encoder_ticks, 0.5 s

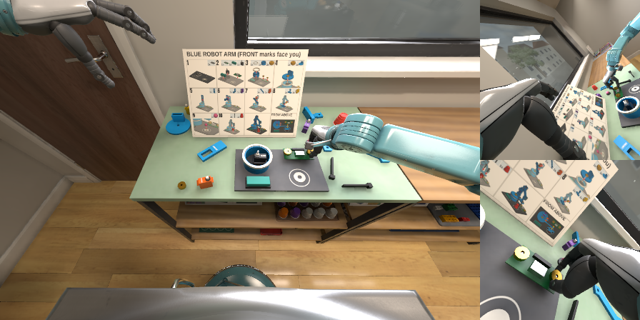R joints 76 57 -78 119 36 -75 74, 534 -245 844, 4 0 -100, 99 -12 4, 8, tips 13 30 124, 16 63 125, 6 45 63. L joints 80 63 -38 102 115 -63 -25, 530 228 1132, 25 -43 -86, -43 75 -50, 96, tips 15 17 121, 21 -110 122, 4 -111 123. Torso joints 229. Base. Camera 174 0 1274, 59 0 -80, 1 -100 0
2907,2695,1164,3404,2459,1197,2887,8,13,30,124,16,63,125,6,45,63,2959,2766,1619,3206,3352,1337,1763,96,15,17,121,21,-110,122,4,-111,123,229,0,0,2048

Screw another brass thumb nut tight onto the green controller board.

2909,2606,1164,3379,2421,993,3095,0,22,64,109,22,30,109,6,45,63,2957,2767,1619,3206,3352,1338,1761,95,15,17,120,21,-110,121,4,-111,123,230,0,0,2048
